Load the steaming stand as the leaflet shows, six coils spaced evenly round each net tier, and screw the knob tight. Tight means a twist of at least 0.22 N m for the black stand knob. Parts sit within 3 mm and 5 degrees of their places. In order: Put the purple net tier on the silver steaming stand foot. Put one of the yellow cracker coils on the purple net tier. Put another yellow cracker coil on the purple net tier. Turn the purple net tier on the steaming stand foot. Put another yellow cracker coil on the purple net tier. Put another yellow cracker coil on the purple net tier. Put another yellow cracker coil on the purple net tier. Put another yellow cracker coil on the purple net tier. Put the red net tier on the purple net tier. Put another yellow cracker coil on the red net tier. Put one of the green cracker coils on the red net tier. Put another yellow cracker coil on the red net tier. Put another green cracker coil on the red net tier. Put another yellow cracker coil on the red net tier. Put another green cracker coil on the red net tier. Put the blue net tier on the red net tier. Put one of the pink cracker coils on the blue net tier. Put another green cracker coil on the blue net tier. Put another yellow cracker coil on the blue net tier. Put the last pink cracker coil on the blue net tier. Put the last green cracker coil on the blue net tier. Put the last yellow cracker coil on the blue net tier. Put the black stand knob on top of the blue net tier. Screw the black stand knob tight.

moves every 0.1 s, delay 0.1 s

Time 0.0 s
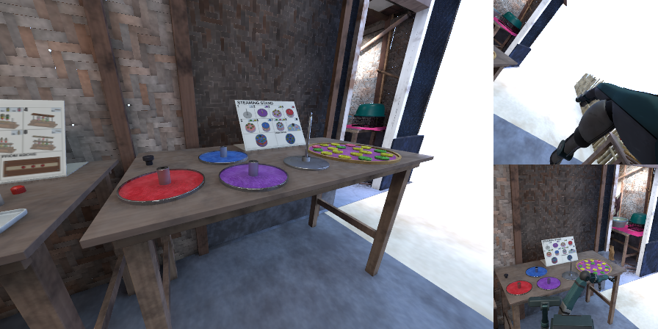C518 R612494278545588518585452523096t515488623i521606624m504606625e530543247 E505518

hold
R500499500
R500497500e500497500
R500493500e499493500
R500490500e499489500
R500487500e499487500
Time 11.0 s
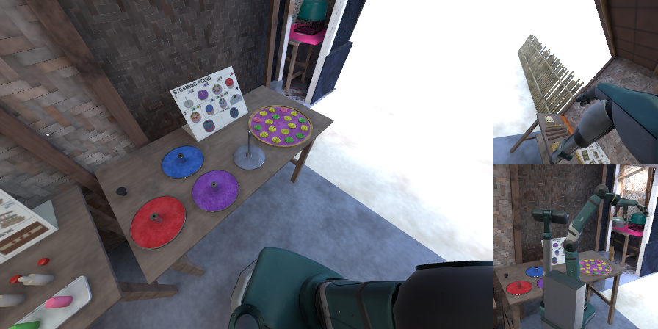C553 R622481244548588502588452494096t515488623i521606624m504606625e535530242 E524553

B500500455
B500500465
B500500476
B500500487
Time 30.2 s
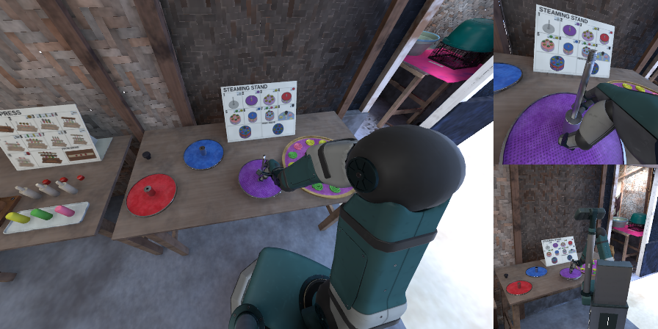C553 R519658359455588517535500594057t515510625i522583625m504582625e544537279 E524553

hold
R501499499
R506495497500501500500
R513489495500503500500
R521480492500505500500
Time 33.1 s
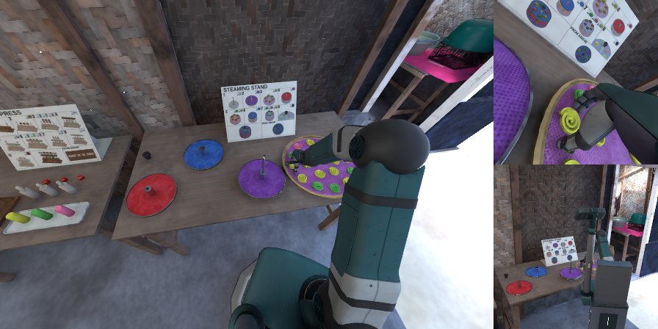C553 R563670380500600500510500600064t515507625i521586626m504586625e558549297 E524553

hold
R500494500m501501501
R500486500
R500482500
R500485499
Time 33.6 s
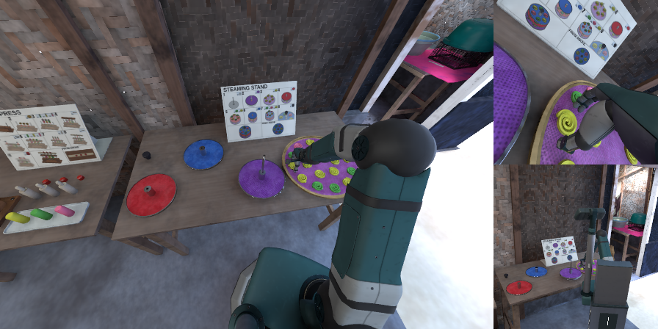C553 R563667380500600500510500600064t515507625i521586626m505587626e558547295 E524553

R500491500m500500499
hold
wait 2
R500499500
R499498501
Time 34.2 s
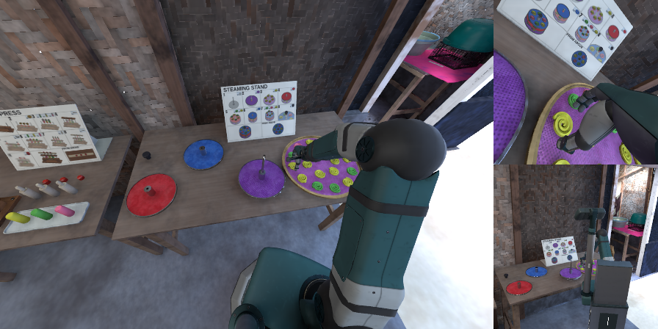C553 R563664380500600500510500600064t515507625i521586626m505587625e557545292 E524553

hold
hold
hold
R500508499
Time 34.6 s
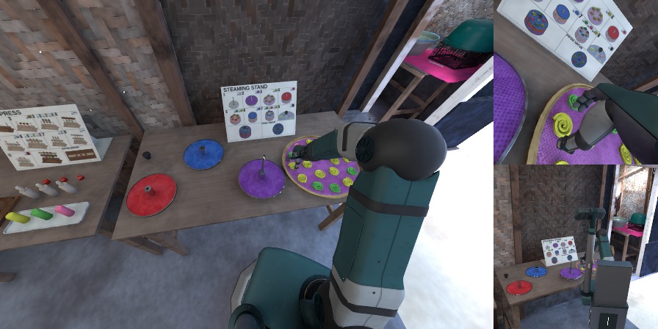C553 R562663380500600500510500600064t515507625i521586626m505587625e557545292 E524553

R499516499
R499518500
R500515500
R500508500
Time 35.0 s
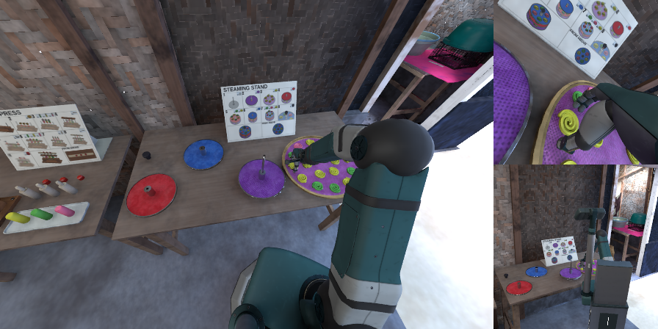C553 R562669380500600500510500600064t515507625i521586626m505587625e557548295 E524553

hold
hold
R500499500t500504500i500496500m499495500
hold
R500499500t500504500i500496500m500495500
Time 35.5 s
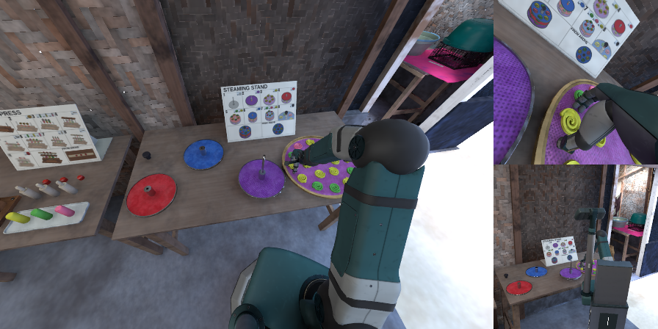C553 R562670380500600500510500600060t515509625i521584626m504584625e557549296 E524553

Rt500504500i500495500m500495500
Rt500504500i500495500m500495500
Rt500504500i500495500m500495500
Rt500499500i500498500m500495500
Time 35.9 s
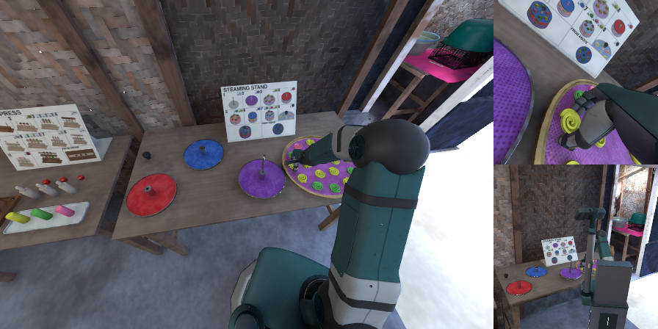C553 R562670380500600500510500600051t515512625i521579626m504579625e557549296 E524553

Rt500503500m501500500
Rt500508499i500496499m500500499
Rt501513499i500494499m500499500
R500498500t501511499m500497500
R500492500t501511499i500492499m500495500
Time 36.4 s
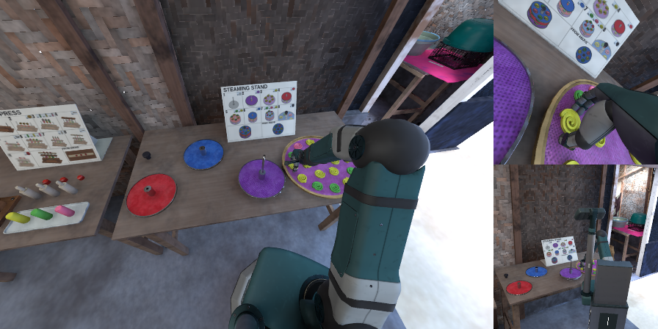C553 R562670380500600500510500600049t515514624i521578625m504578625e557549296 E524553

R499484499m500495499
R494474495500499500500
R487468491500497500500
R474473481500495500500
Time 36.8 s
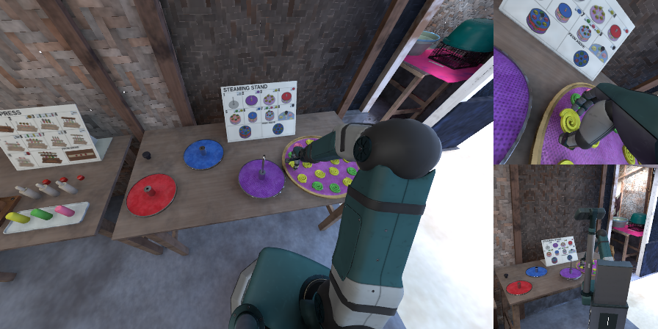C553 R561663379500600500509500600048t515514625i521578625m504578625e557545292 E524553

R463485472499492500500
R458493466499491500500
R458498464500491500500
R464505467500492500500
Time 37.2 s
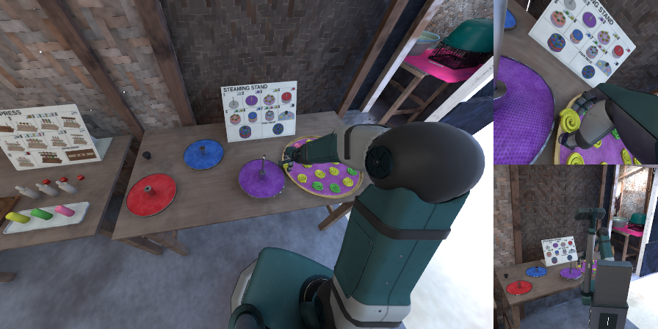C553 R547655368500600500499500600048t515514625i521577625m504577625e552538280 E524553

R472512473499493500500
R483517484
R492517494
R497511499500500501500
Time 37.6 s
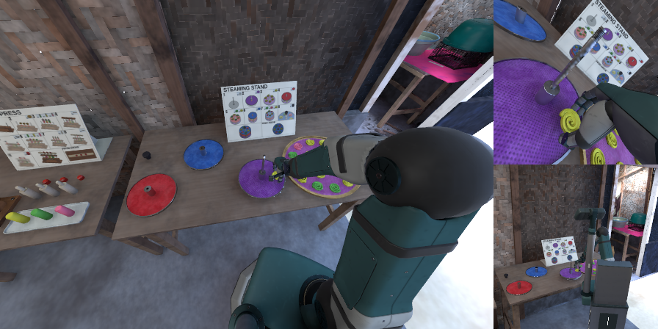C553 R536660357501600500489500599048t515514625i522577625m504577625e548536277 E524553

hold
hold
hold
R499499498
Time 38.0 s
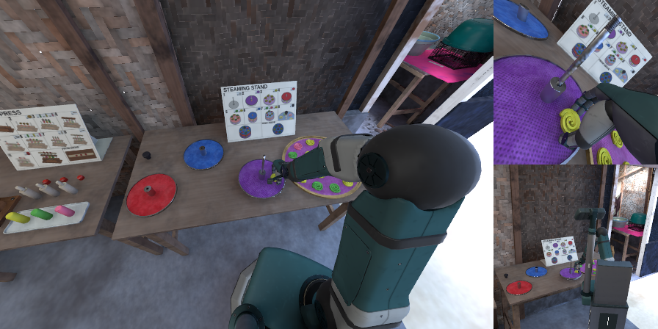C553 R536662357500600500489500599048t515514625i522577625m504577625e548537279 E524553

R499498496
R499499497
R500501499
R500502500
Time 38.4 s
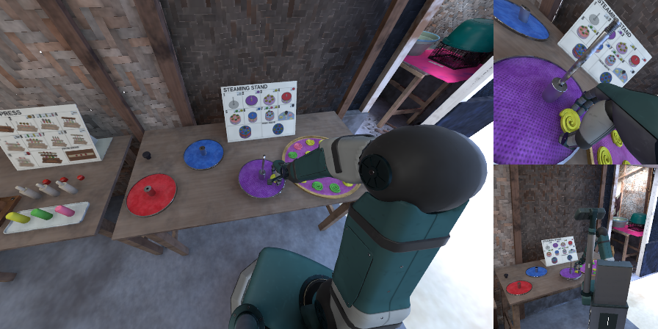C553 R535662356500600500489500599048t515514625i522577625m504577625e548537278 E524553

hold
hold
Rt500508499i499494499m500497499
Rt500503500i500498500m500499500
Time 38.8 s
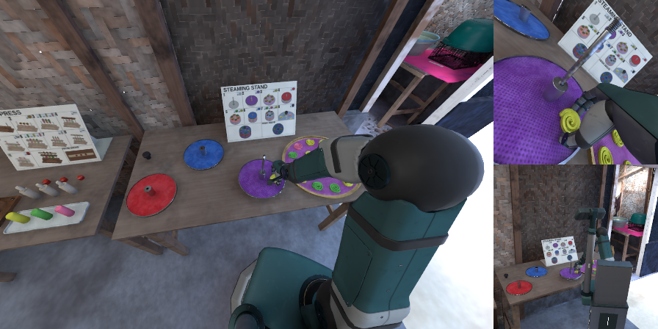C553 R535662356500600500489500599048t515514625i521577625m504577625e548537279 E524553

Rt500499500i500501500m500501500
Rt500498500i500503500m500503500
Ri500502500m500502500
hold
R500498500t500501500i500501500m500501500
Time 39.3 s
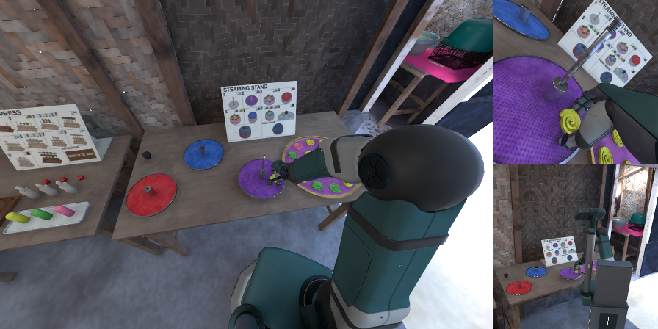C553 R535662356500600500489500599053t515511625i521580625m504580625e548537279 E524553

R501493500
R504487501
R513485504500503500500
R524487507500506500500
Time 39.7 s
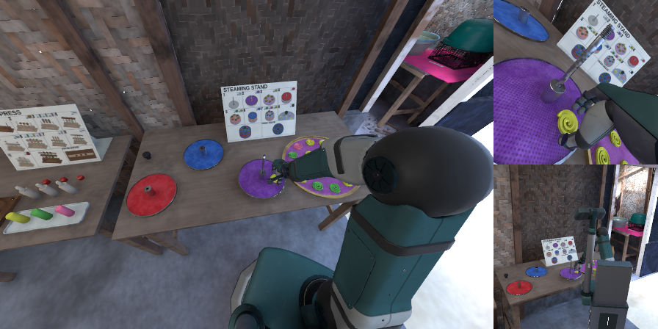C553 R536660356500600500489500599053t515512625i521581625m504581625e548536276 E524553

R536495509500509500500
R544503509500510500500
R548507509500511500500
R548507507500511500500
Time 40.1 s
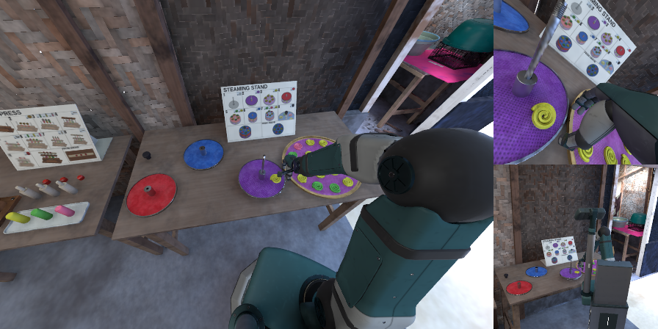C553 R549657359500600500501500600053t515512625i521581625m504581625e552536276 E524553

R543506504500510500500
R537507502500508499500
R525509501500505499500
R514511500
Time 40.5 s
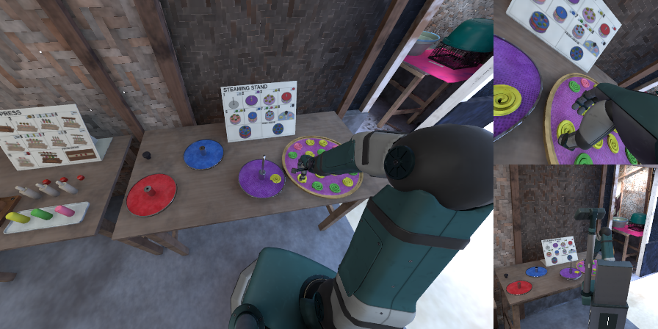C553 R567660362499600500516500599053t515512625i521581625m504581625e558538280 E524553

R507507499
hold
hold
hold
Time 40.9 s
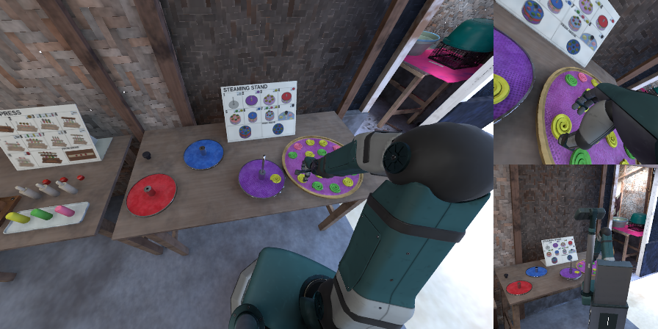C553 R570663362500600500518500598053t515512625i521581625m504581625e559539282 E524553

R501509501t500495500i500506500m500506500
R501516501500501500500
R501517501
R501514500
